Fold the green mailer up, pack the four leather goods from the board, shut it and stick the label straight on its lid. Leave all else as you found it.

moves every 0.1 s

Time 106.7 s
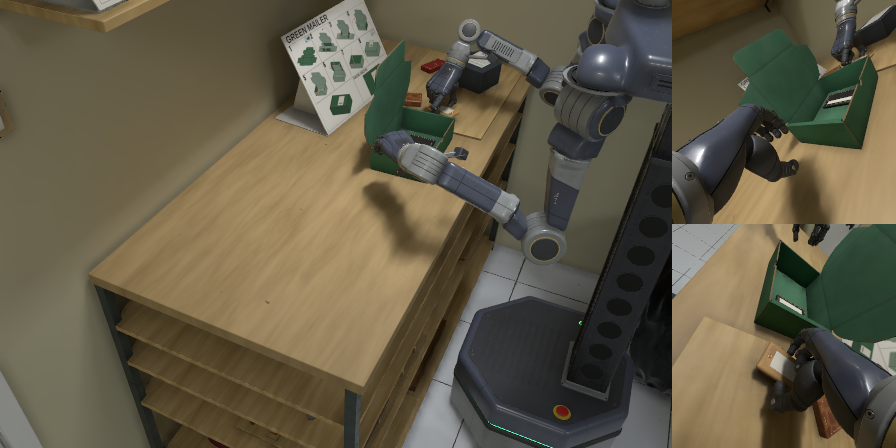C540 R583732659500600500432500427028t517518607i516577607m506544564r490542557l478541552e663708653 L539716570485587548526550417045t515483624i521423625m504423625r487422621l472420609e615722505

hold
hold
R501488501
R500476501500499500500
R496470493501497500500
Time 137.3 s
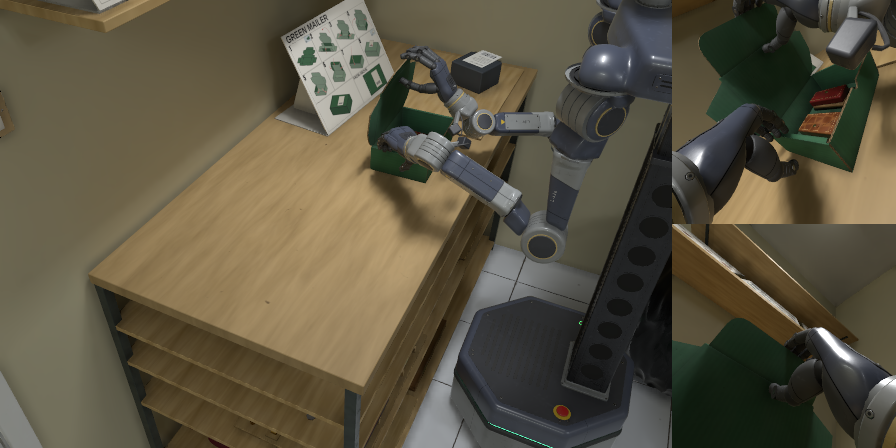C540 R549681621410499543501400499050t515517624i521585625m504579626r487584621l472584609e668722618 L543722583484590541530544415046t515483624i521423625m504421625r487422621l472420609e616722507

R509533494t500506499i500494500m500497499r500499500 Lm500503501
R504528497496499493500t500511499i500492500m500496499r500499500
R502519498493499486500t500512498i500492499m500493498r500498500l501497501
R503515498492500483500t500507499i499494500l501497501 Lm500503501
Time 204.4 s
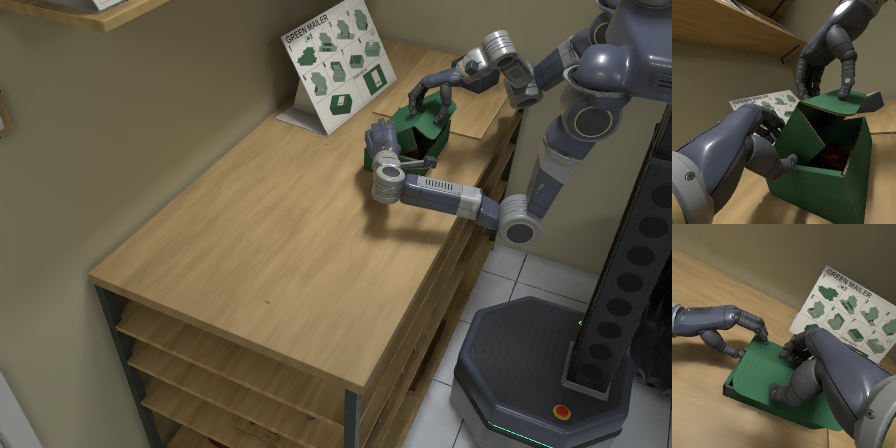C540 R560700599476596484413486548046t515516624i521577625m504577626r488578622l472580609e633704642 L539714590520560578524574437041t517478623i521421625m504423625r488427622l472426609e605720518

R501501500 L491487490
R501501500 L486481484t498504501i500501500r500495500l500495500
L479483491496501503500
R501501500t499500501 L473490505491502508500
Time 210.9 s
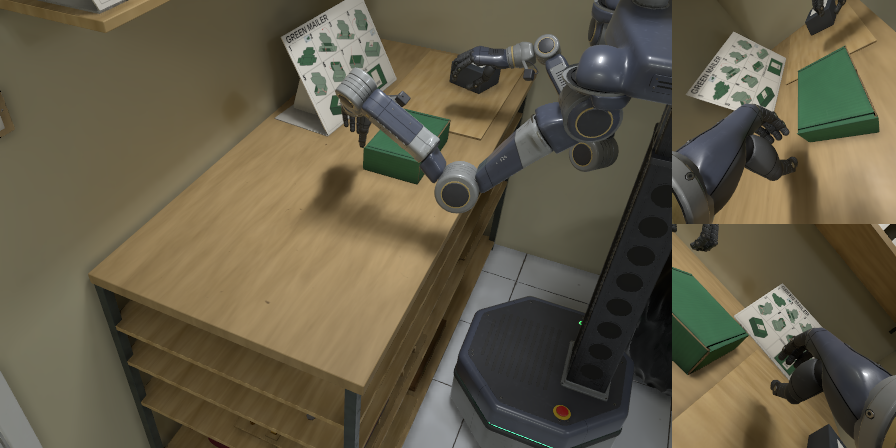C540 R596704657447581524418444508034t515522624i521571625m504572625r488572622l472574609e668720587 L520705582501599510492510401037t515479624i521427625m504427625r488426622l472425609e569699521

R545503544518492511500
R545503543518492511500
R545504542518492511500
R546506542518492510500
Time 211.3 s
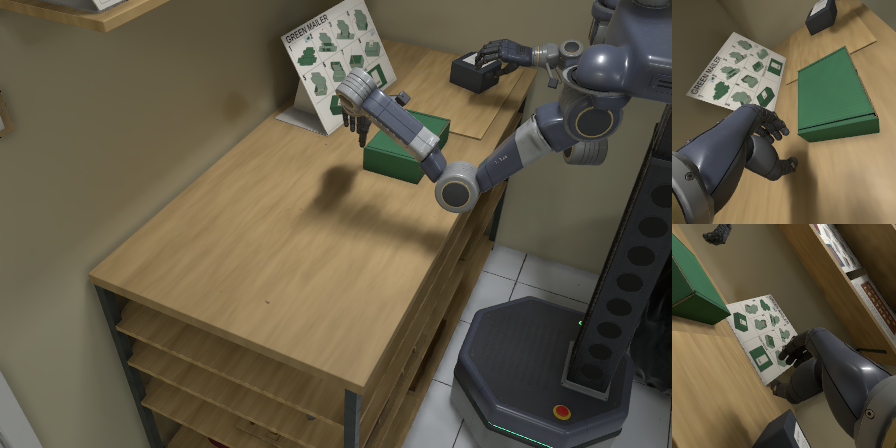C540 R615705676431562538429432482034t515522624i521571625m504572625r488572622l472574609e666722597 L520705582501599510492510401037t515479624i521427625m504427625r488426622l472425609e569699521

R546507543519492510500
R545508543519492511500
R543511544518492511500
R541513545517493510500
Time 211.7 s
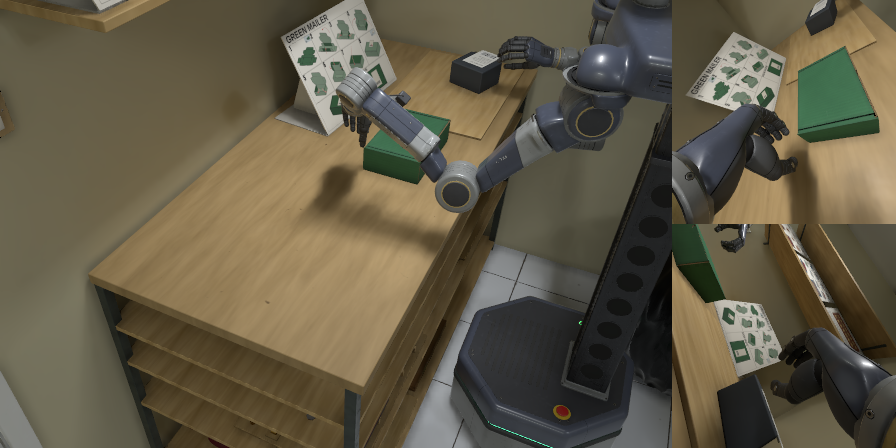C540 R634708695418538543444430455034t515522624i521571625m504572625r488572622l472574609e675722617 L520705582501599510492510401037t515479624i521427625m504427625r488426622l472425609e569699521

R533517548513495507500
R522521550507497504500
R506517540
R492510524e506489522
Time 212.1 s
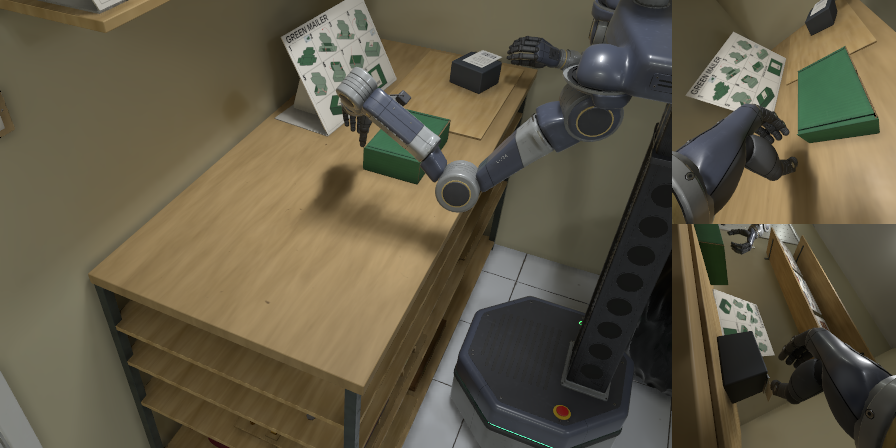C540 R644715716413525543453432443034t515522624i521571625m504572625r488572622l472574609e684715639 L520705582500599510492510401037t515479624i521427625m504427625r488426622l472425609e569699521

R488505510
R494501502
hold
hold
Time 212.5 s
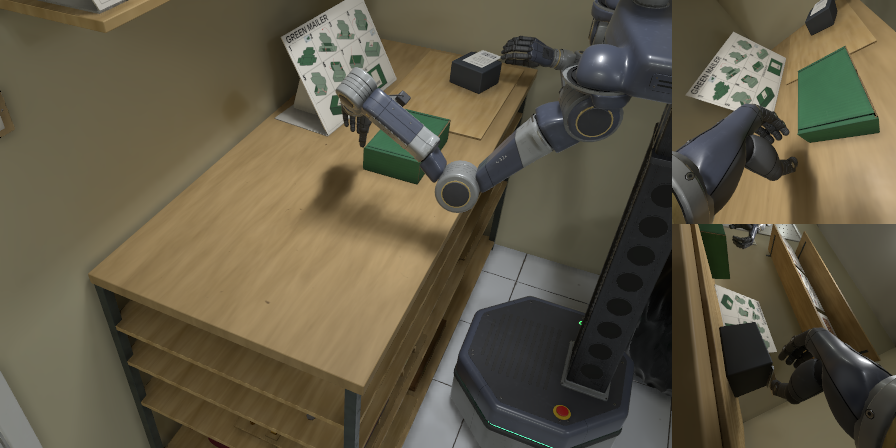C540 R641716719414526543452433444034t515522624i521571625m504572625r488572622l472574609e684714642 L520705582500599510492510401037t515479624i521427625m504427625r488426622l472425609e569699521

hold
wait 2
R500499497
hold
hold
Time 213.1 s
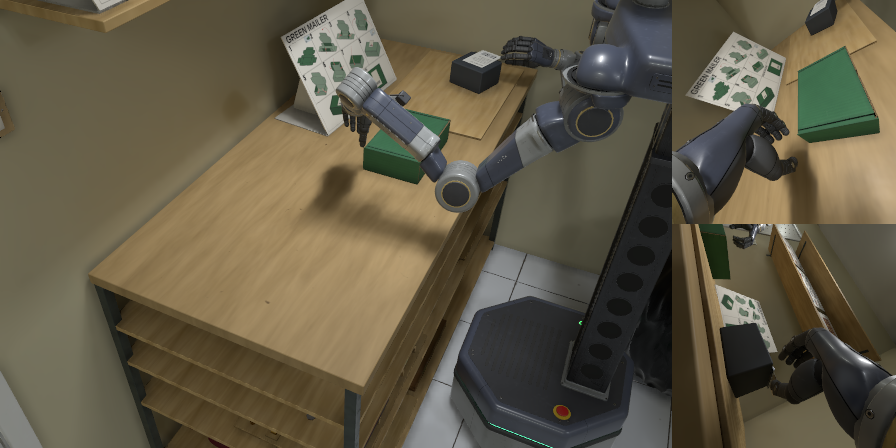C540 R641716718414526543452433444034t515522624i521571625m504572625r488572622l472574609e684714641 L520705582500599510492510401037t515479624i521427625m504427625r488426622l472425609e569699521

R487499511t500501500i500499500m500498500r500498500l500498500
R474499522t500504500i500496500m500495500r500495500l500494500
R473500522i500496500m500495500
R481500516t500504500i500496500m500495500r500495500l500495500
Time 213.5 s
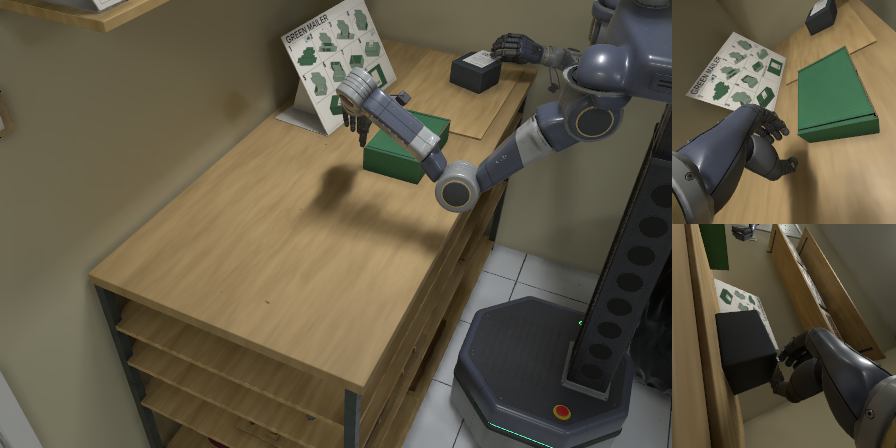C540 R633717726413526543452433444027t515525624i521568625m504567625r488568622l472569609e682711648 L520705582500599510492510401037t515479624i521427625m504427625r488426622l472425609e569699521

R491498507t500503500i500496500m500495500r500495500l500495500
R498497501t500503500i500496500m500495500r500495500l501495500
R500496498t500504500i500495500m500494500r500495500l501495500
R500496498t500504500i500495500m500494500r500495500l500495500
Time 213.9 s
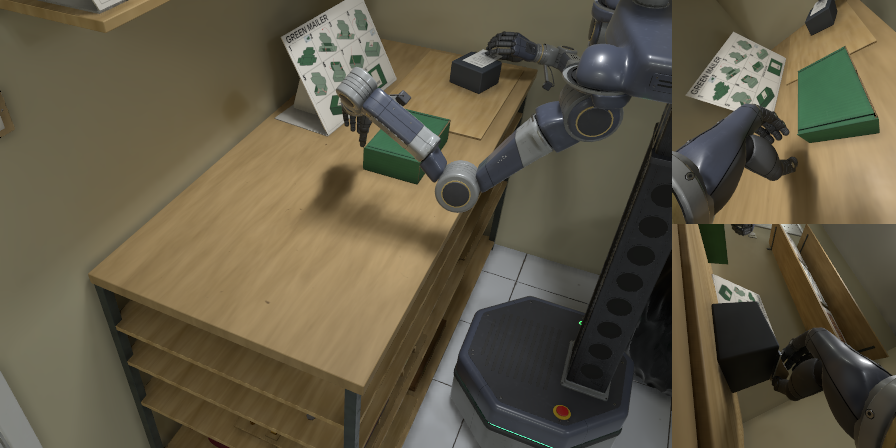C540 R630716728414526543452433444018t515529624i521563625m504561626r488562622l473563609e681710650 L520705582500599510492510401037t515479624i521427625m504427625r488426622l472425609e569699521

R500497498t500504500i500495500m500494500r500495500l500496500
R500497498t500504500i500495500m500494500r500495500l500496500
R500496498t500504500i500495500m500494500r500495500l500495500
R499496497t500504500i500495500m500495499r500495500l500495500
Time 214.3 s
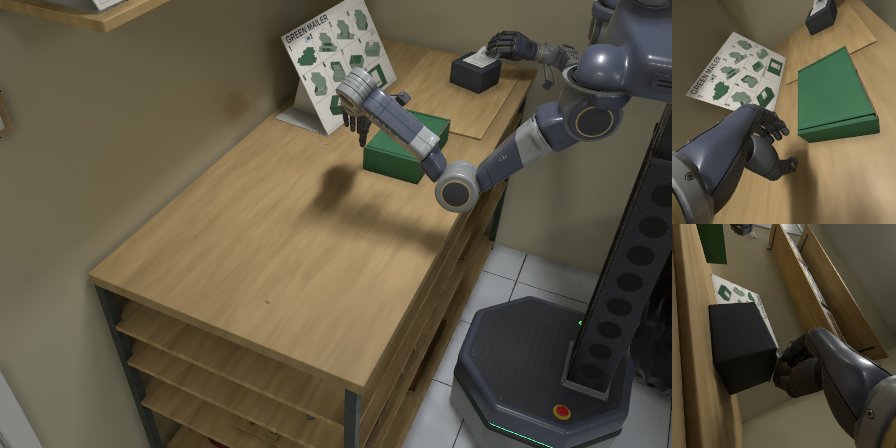C540 R630715727414526543452433444006t515534624i521557625m504553626r488555622l472557609e681710649 L520705582500599510492510401037t515479624i521427625m504427625r488426622l472425609e569699521

Rt500504500i500495500r500496500l500496500
R500498498t500504500i500495500m500499500
R500497499t499504500
R500496499t499505500
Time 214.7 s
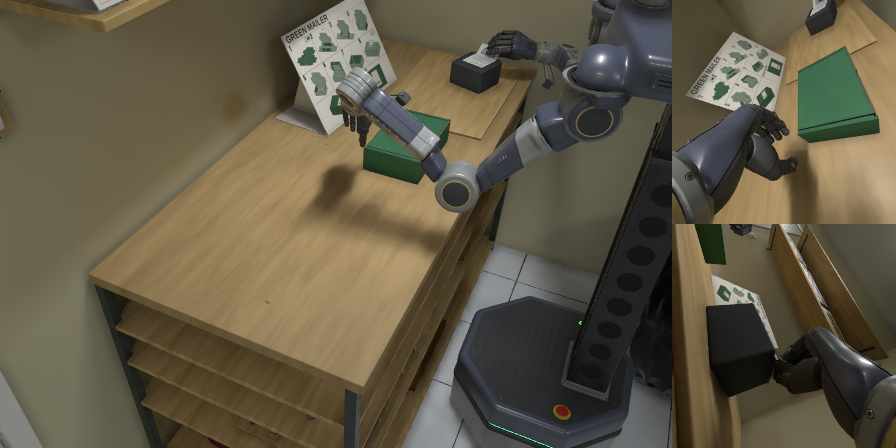C540 R629714727414526543452433444000t516538625i521552626m504551626r488551622l472553609e681710648 L520705582500599510492510401037t515479624i521427625m504427625r488426622l472425609e569699521

R500493499t499503500i500497499r500498500l500498500
R499491499t500509496i499493497m501496498r500496500l500496500
R499488498t502517493i499488496m501494497
R499485498t502523490i498485494m501493496
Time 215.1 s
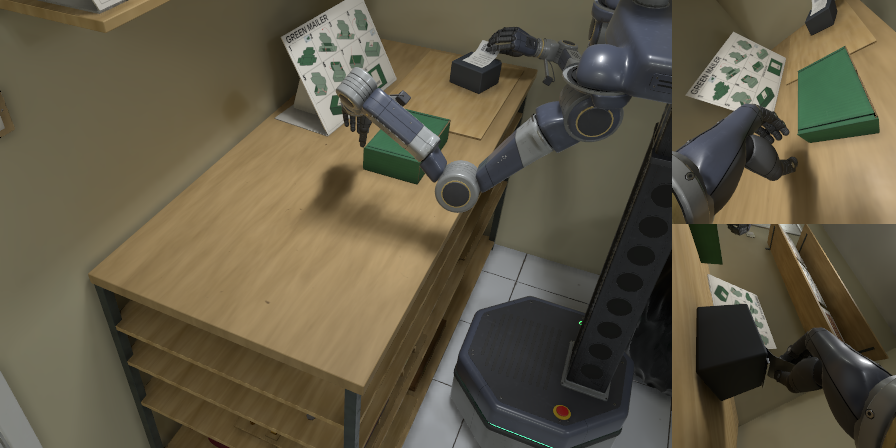C540 R629711727414526543452433444000t516539624i521552626m504551625r488549622l472551609e680711648 L520705582500599510492510401037t515479624i521427625m504427625r488426622l472425609e569699521

R500483498
R500481497m500493497e503500499
R500474498r500499500e504499500
R501466500t503521491i502485494
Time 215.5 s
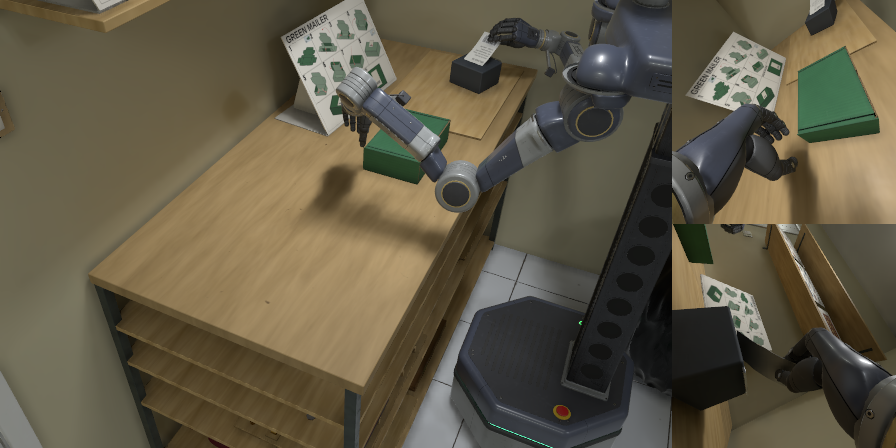C540 R629702726414526543452433444000t515541624i517551626m504550625r488547622l472549609e681711648 L520705582500599510492510401037t515479624i521427625m504427625r488426622l472425609e569699521

R503462502
R505464503
R504477502
hold
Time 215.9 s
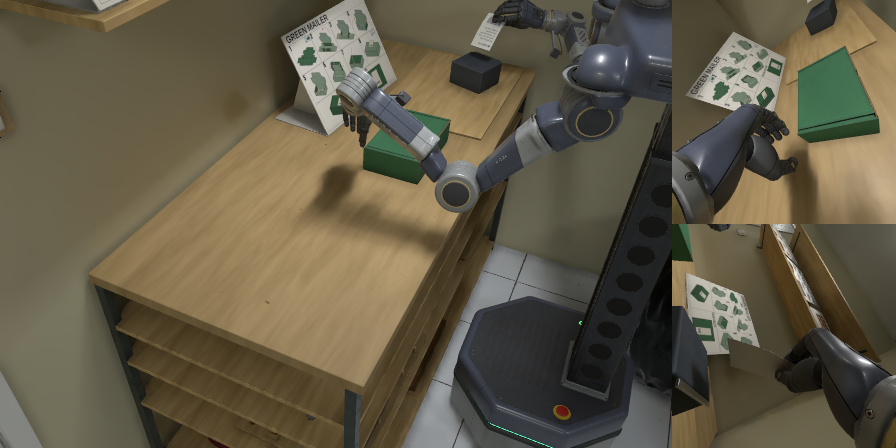C540 R630688728414526543452433444000t515541624i517551626m504549625r488547622l472549609e682708651 L520705582500599510492510401037t515479624i521427625m504427625r488426622l472425609e569699521

R500498499
hold
R498499496500501500500
R488498483496507498500
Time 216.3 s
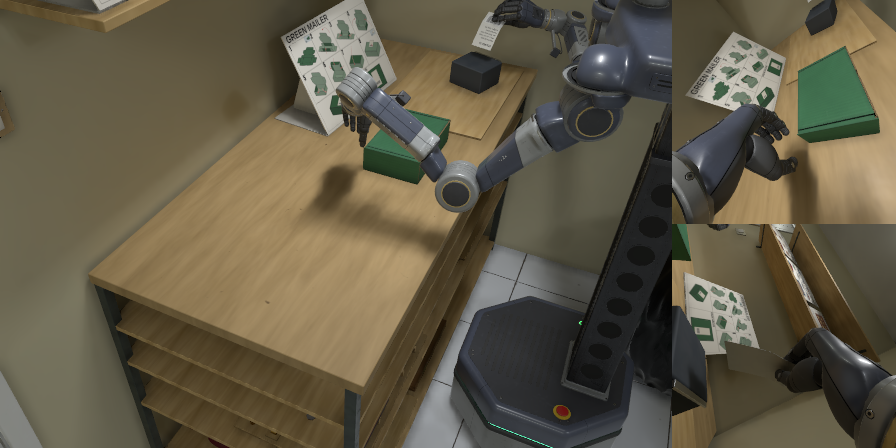C540 R630688727414526543451433444000t515541624i517551626m504549625r488547622l472549609e682709650 L520705582500599510492510401037t515479624i521427625m504427625r488426622l472425609e569699521

R477496470492512497500t502521491i503484493m501495497
R470493461490515497500
R466493454490517497500
R463494449490519497500
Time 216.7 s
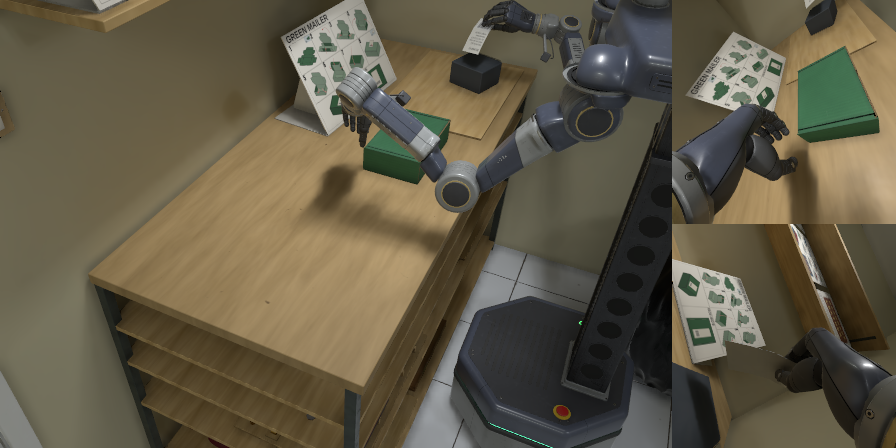C540 R617687713426538556438429467000t515541624i517551625m504549625r488547622l472549609e675720629 L520705582500599510492510401037t515479624i521427625m504427625r488426622l472425609e569699521

R461494447491519497500
R463494448493518498500
R469495454495516498500
R474497460496514498500
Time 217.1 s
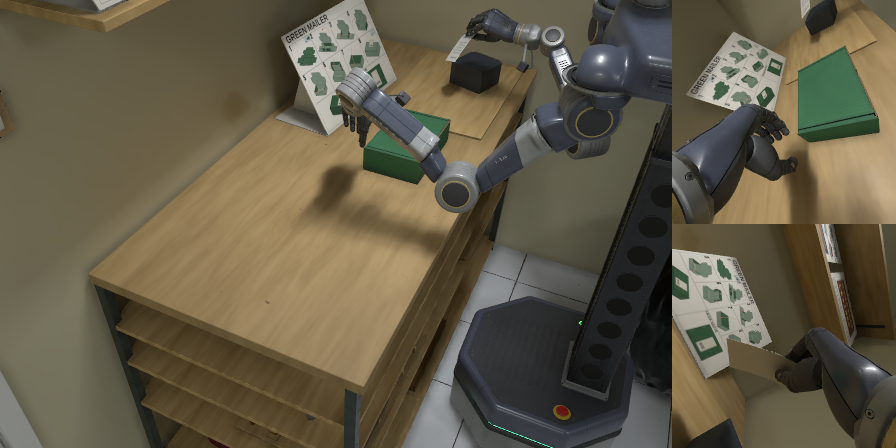C540 R602686692445549568429430494000t515541624i517551625m504549625r488547622l472549609e671723603 L520705582501599510492510401037t515479624i521427625m504427625r488426622l472425609e569699521

R477499465497512498500t501521491i503483493
R479500468499510499500e503495472
R480501469500509499500e497494471
R481501470500509498500e490491466
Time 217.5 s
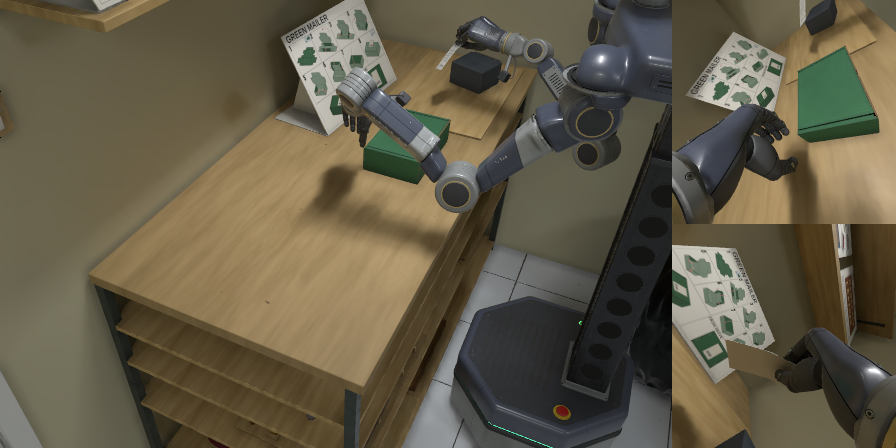C540 R592686678458552574428431508000t515541624i518551626m504549625r488547622l472549609e672721589 L520705582500599510492510401037t515479624i521427625m504427625r488426622l472425609e569699521

R481501469501509498500e482484456
R481502469501508499500e474473441
R481502469502508499500
R483501473502507498500
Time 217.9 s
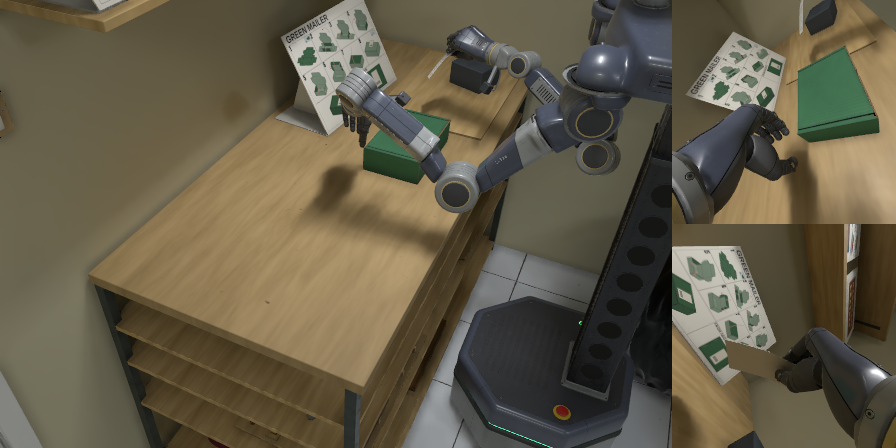C540 R584687665469552580428432517000t515541624i518551626m504550625r488547622l472549609e662709564 L520705582501599510492510401037t515479624i521427625m504427625r488426622l472425609e569699521

R488501481501504499500
R494501489501502499500
R497502492501502499500
R496502492501502500500
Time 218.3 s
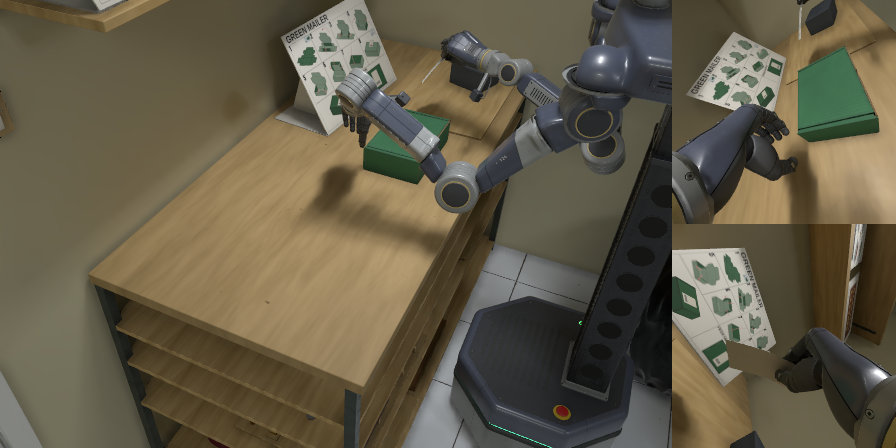C540 R580688658475551582428434519000t515541624i518551626m504550625r488547622l472549609e657696551 L520705582501599510492510401037t515479624i521427625m504427625r488426622l472425609e569699521

R496501492501502500500t500521491i502484493m500495498
R496501492501502499500
R496502491501502499500
R496502492501502500500
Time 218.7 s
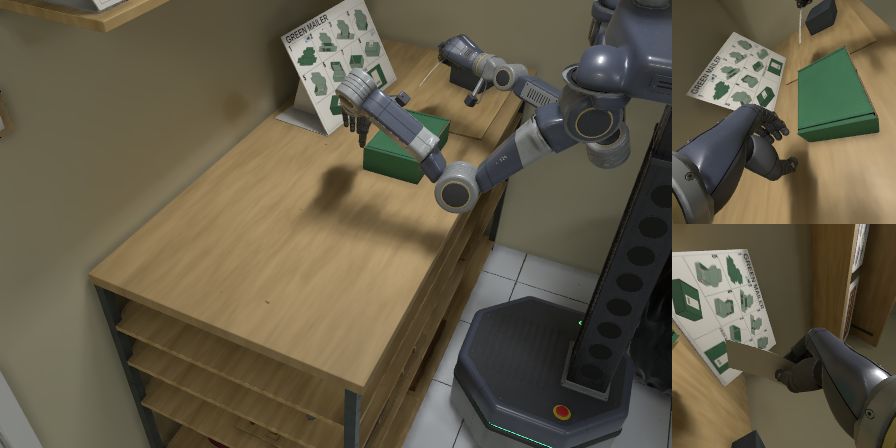C540 R577688654478550584428434521000t515541624i518551625m503550625r488547622l472549609e654686545 L520705582501599510492510401037t515479624i521427625m504427625r488426622l472425609e569699521

R496501492501502500500
R495499491
R495499491501501500500e499489495
R493501488502503500500e503496497
